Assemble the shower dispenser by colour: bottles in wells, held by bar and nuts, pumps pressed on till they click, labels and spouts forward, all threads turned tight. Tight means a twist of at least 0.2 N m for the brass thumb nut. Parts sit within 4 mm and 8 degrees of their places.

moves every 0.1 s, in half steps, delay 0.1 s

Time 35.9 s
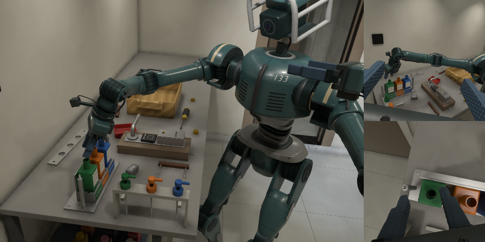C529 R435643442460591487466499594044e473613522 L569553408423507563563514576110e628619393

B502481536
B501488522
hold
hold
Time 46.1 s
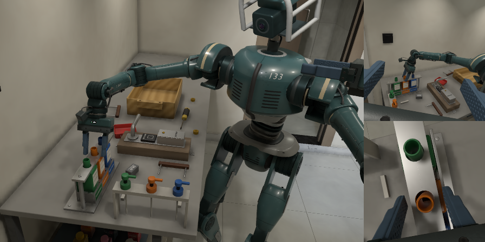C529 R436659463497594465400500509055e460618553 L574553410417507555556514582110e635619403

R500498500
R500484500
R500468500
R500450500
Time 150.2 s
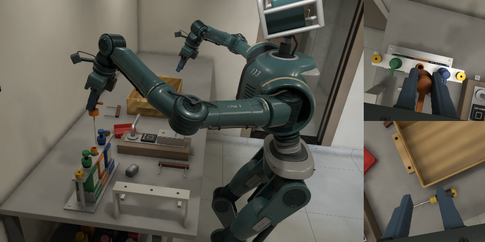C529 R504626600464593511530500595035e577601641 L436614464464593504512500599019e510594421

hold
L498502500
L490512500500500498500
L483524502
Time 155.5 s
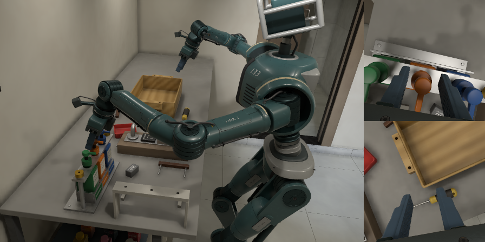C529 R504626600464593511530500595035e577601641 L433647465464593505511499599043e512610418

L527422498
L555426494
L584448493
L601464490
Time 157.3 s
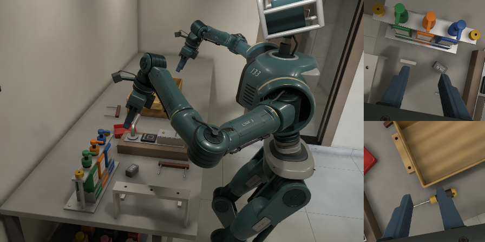C529 R504626600464593511530500595035e577601641 L465625462464593505511498599043e523603401

done
